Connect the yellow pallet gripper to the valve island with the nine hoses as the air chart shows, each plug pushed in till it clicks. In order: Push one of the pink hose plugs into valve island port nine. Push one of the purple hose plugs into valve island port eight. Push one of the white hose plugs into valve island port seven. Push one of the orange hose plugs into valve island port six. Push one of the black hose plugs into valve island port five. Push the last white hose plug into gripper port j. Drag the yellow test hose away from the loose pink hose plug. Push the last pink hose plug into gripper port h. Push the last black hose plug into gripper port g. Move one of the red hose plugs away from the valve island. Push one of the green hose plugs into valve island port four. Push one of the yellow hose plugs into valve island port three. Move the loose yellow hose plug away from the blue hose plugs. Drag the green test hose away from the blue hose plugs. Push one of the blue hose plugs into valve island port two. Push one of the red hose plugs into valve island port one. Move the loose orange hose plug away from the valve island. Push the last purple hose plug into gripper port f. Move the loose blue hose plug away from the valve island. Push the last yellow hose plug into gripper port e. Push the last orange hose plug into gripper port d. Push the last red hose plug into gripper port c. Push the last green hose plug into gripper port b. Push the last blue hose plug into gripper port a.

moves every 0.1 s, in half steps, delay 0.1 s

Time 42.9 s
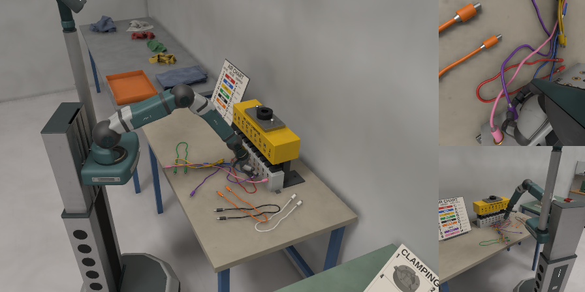C534 R544794624574559467474569568001t518534606i518557607m507545562e461673607

Rt501508496
Ri497491494m500500501
hold
R502502502498498502500
R511504506495494507500
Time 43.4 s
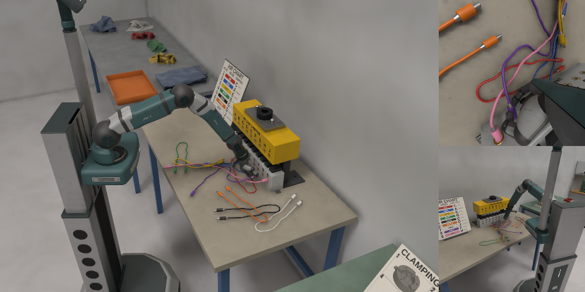C534 R544794624574559467475569568002t518534606i520558607m507545562e461673607

R515504508495494507500
R513502506497496505500
R511498504t502509496i501491495
R509498505
R509498503
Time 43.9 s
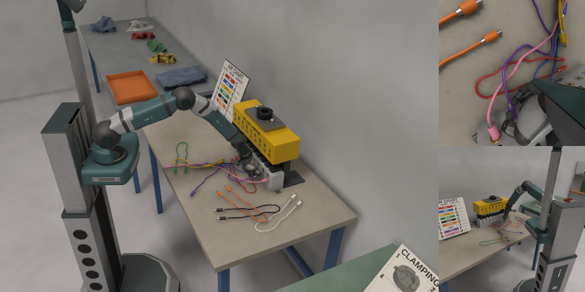C534 R547794626572561468469570564003t518534606i520557607m507545562e462677607

R509498503
R506498501t501510495i500490494
R504498501t502512494i501488493
Rt502514493i502486492
Rt503516491i504484490
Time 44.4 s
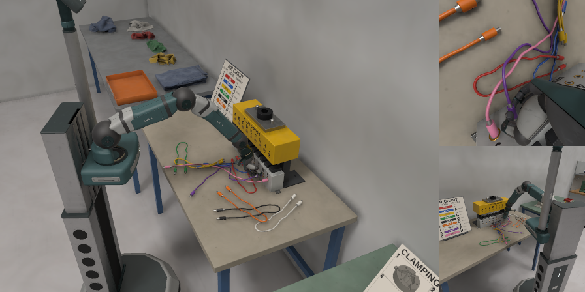C534 R548794626572561468469570564003t518534606i518558607m507545562e463678607

Rt503518490i504483489
R506496501t503520488i504481487
R513496504
R519494505t503519489
R521494507
